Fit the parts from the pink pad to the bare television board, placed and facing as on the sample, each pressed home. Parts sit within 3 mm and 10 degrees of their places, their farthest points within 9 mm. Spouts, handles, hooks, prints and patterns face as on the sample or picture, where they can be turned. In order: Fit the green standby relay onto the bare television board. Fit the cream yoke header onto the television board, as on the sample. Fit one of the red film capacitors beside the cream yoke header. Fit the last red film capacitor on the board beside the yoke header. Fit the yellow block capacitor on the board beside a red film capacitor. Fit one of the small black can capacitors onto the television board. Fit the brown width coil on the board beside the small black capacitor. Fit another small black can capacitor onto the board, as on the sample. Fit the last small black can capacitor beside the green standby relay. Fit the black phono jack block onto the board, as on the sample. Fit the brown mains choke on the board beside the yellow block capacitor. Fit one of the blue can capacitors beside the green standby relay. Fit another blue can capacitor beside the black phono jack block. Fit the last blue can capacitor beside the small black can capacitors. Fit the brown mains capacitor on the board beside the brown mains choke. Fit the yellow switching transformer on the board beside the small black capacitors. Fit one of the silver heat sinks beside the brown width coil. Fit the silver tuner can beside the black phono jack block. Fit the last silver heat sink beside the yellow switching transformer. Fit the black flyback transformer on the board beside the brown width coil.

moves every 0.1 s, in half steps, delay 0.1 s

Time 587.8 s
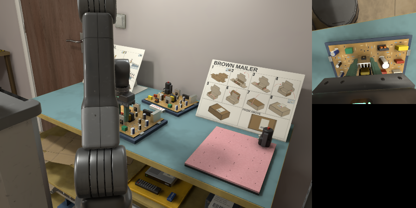C524 R468628498500600500420500560036e462507430

hold
R502496499500502500511
hold
hold
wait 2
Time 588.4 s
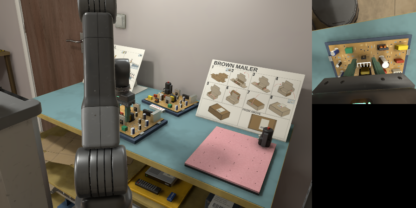C524 R468628498500600500421500561047e462506430

hold
R501492497
R501478497
R502456496
R505430497500504500500
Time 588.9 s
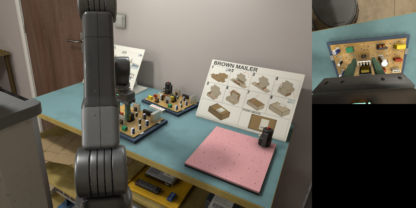C524 R468625498500600500421500561047e462506429

R519424493500518500500
R542436489500536500500
R565460485500546500509
R584482481500552500500
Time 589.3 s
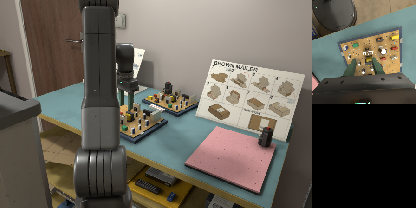C524 R476610496500600500436500577047e467500420

R595496477500554500500
R598500478500554500500
R598500478500552500500
R598500478500552500500
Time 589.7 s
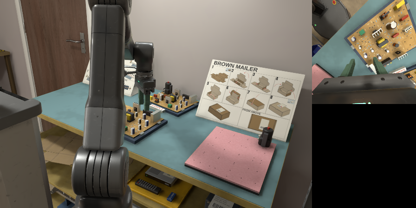C524 R496610492499600500471500596056e474500418

R598500478499554498500
R595500477499554498500
R596498479500552500500
R598498478500552500500
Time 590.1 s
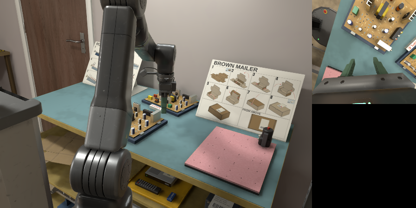C524 R517610488499600500510500599056e483500419

R598498478499554498500
R595500477499554498500
R595498477501552497500
R596498479501552497500
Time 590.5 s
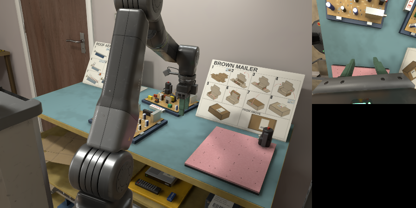C524 R538610483500600500548500588056e492502420

R596498479500552500500
R596500479500554500500
R595500477500554500500
R596498479499552498500
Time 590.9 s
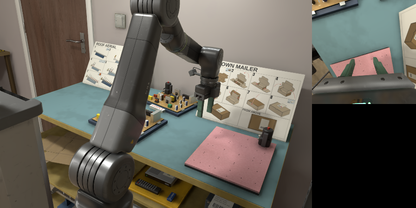C524 R559610479499600500578500562056e502506421

R596498479499552498500
R596498479499554498500
R595498477500554500500
R596500479502552499500
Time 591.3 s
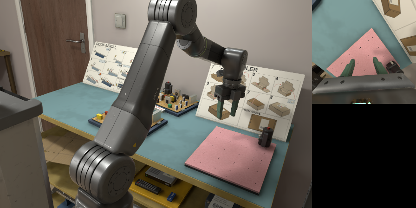C524 R577610475500600500595501532056e511510422

R596500479501552497500
R595498480499552498500
R595500480500554500500
R592506479500554500500
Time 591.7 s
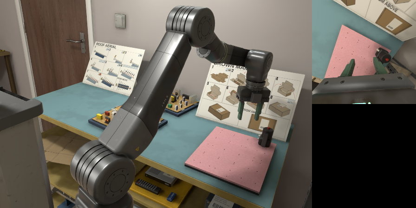C524 R601610470499600500599501488056e527520424

R583510480499552498500
R567514484499552498500
R545512490502546499500
R525508495502532499500
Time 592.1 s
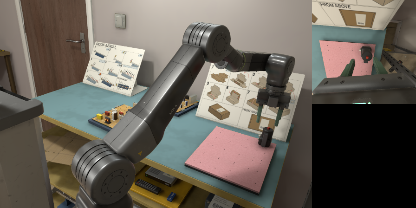C524 R615613467499600500590500456056e535528425

R508500498499518498500
hold
hold
hold
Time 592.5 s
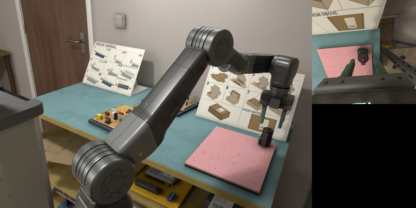C524 R617614467500600500584500446056e538531425

hold
hold
R496498500
R494498501
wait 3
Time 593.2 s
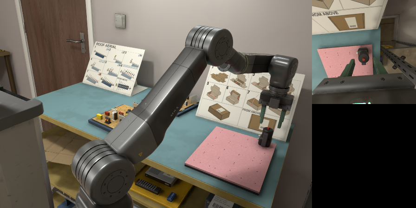C524 R616614467500600500584500446056e537530425

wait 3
R497506499
R497514499
R495532499
R495546499
R496546498
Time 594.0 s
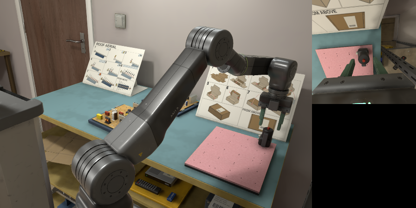C524 R616617467500600500584500446056e538531426

R499534498502500499500
R497520499
R497510499
R498504501
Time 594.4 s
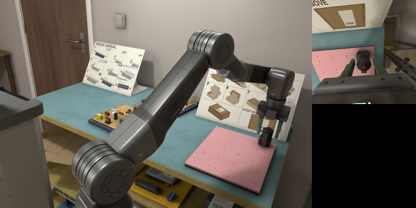C524 R616625467500600500584500446056e539533426

hold
R497498499
R497498499500500500493
hold
R497498499
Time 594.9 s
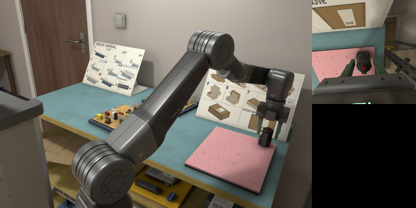C524 R616626467500600500584500446056e539534427

hold
R497496499500500500493
hold
R497498499500500500493
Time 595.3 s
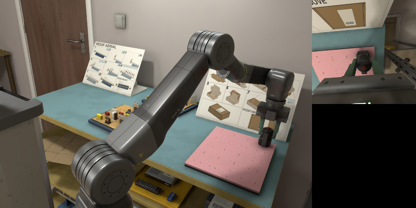C524 R616626467500600500584500446042e539534427

hold
R497498499500500500493
hold
R499498498500500500493
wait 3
R497486499
R496470500
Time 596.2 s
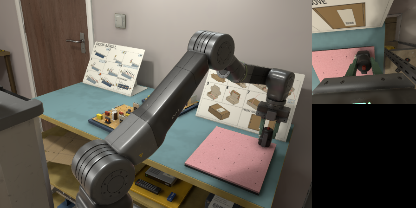C524 R616626467500600500584500446038e539533426

R489440504500498500500
R477418511500494500500
R450416522501488497500
R427432533500480500500
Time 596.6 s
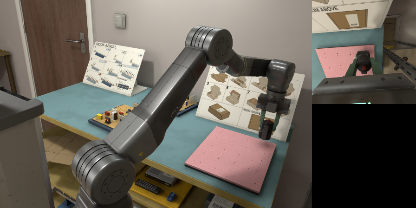C524 R614615468500600500585500447038e536529425

R407458543500474500500
R400482547500472500500
R396496549500472500500
R396498549500472500500
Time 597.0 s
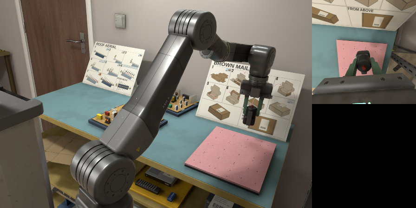C524 R596606476500600500593500463038e523519426

R395498547500472500500
R395496547500472500500
R396496549501472502500
R396496549501472502500
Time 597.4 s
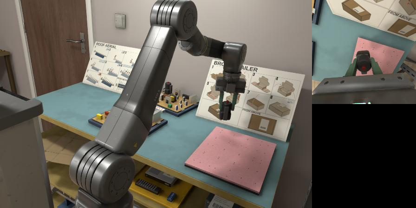C524 R572606488501600500599499486038e508513428

R396498549500472500500
R396498549500472500500
R396498549500470500500
R397496546501470502500
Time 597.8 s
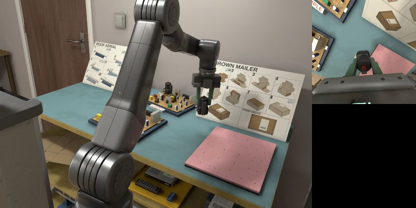C524 R552606498500600500600500504038e500511430

R397496546501472502500
R398498548500472500500
R398498548500472500500
R398498548500472500500
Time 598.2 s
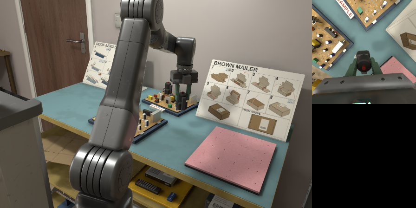C524 R528606509500600500596500528038e487510434

R397496546501472502500
R398496548501472502500
R398496548501472502500
R398498548500472500500
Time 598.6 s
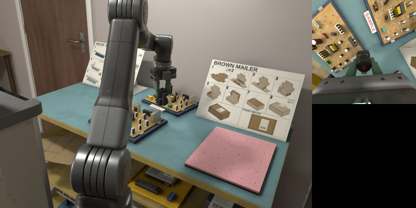C524 R506606520500600500588500547038e478512439

R399498545500472500500
R400498547500472500500
R400502547501472502500
R402506546501472502500
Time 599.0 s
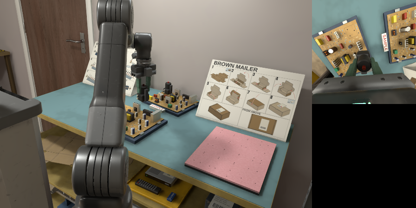C524 R484606531500600500576500564038e468517445

R414510539501472502500
R430512531500474500500
R455510519500482500500
R477504509503490501500
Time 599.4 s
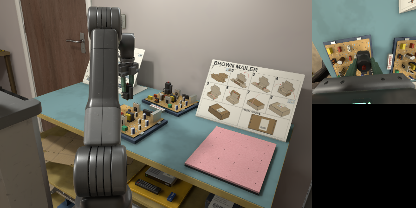C524 R467609539500600499562500578038e461523451

R494498501
R499496498500500500500
hold
hold
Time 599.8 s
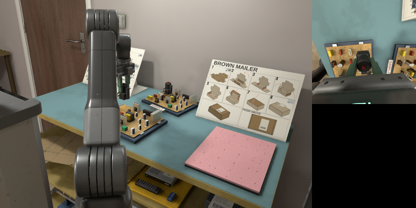C524 R465610540500600500560500580038e461523451

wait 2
R502496496
R504496495
R504496495
hold
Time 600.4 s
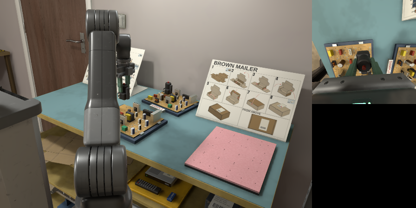C524 R466610539500600500561500580038e461523451

hold
R501502497
R501512497
R501530497
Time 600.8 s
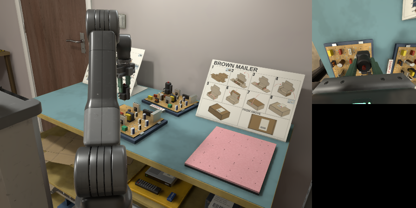C524 R466611539500600500561500580038e461524451

R501542497
R500542496
R501532497
R501520497
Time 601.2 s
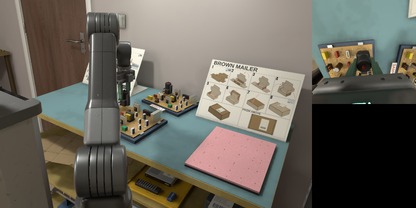C524 R466620539500600500561500580038e460526453

R501512497
R501508497
R501508497
R501514497
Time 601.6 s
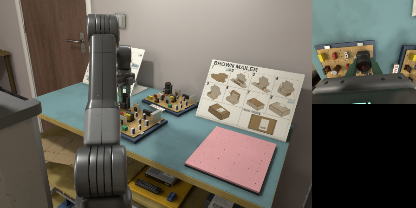C524 R466623539500600500561500580038e460527454

R501520497
R501532497
R501540497
R501544497
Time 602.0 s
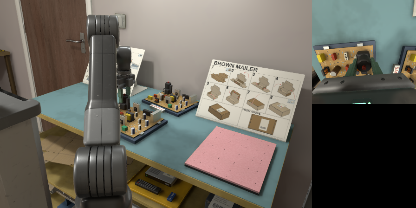C524 R466624539500600500561500580038e460528455

hold
R501534497
R501524497
R501522497
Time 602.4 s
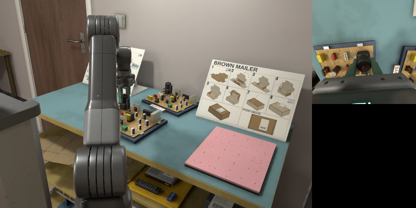C524 R466624539500600500561500580038e460528455

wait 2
R501508497
R501496497
R501494497
hold
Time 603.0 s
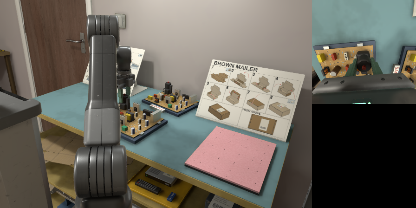C524 R466624539500600500561500580038e460528454

hold
R501494497500500500511
hold
hold
hold
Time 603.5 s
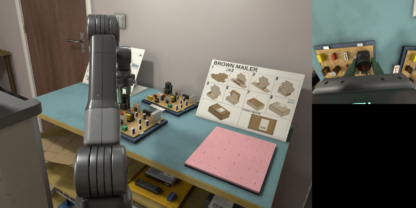C524 R466623539500600500561500580049e460527454

hold
hold
R504494495
R510484490500504500500
R521466476500510500500
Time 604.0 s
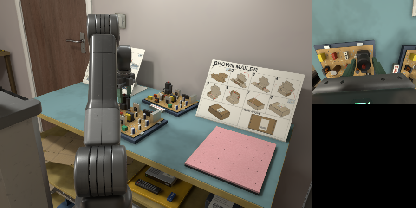C524 R466622539500600500561500579049e460527454

R535446461500516500500
R541434444500520500500
R539432431500522500500
R529432423500524500500
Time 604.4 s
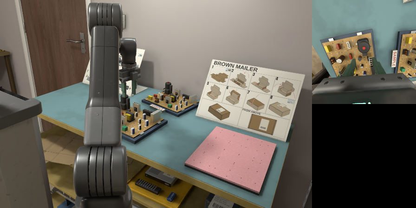C524 R473611530500600500570500571049e464519446

R518434420500524500500
R511434420500522500540
R508434419500522500540
R508434419498522501540
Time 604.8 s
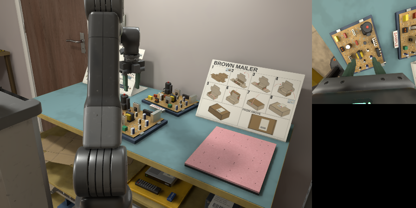C524 R477597514500600501581500558049e467506430

R508432422497524499540
R510442434499524498540
R509462451500520500521
R507482468498514501500
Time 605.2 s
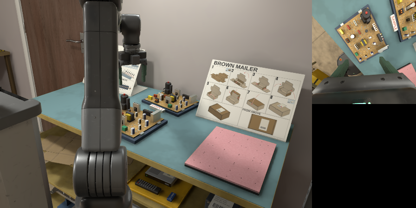C524 R479584498500600501591500542110e468496410

R504496486
R501502495500502500500
hold
hold
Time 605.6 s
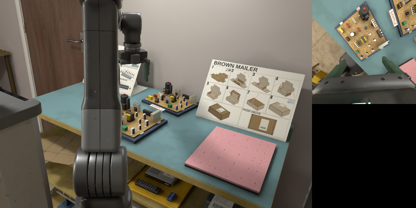C524 R479584496500600500592500539110e468495409

hold
hold
hold
R500500500
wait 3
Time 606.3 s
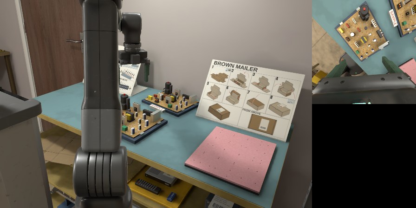C524 R479584496500600500592500539110e468496409

hold
hold
hold
hold
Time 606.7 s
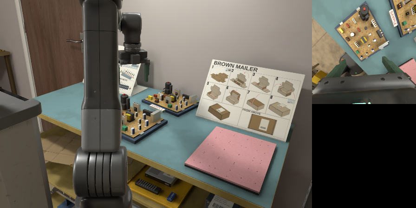C524 R479584496500600500592500539110e468496409

hold
hold
hold
hold
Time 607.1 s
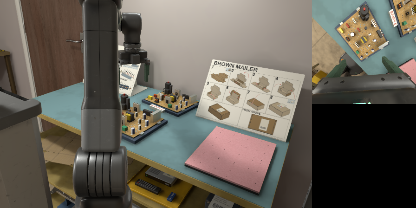C524 R479584496500600500592500539110e468496409

done
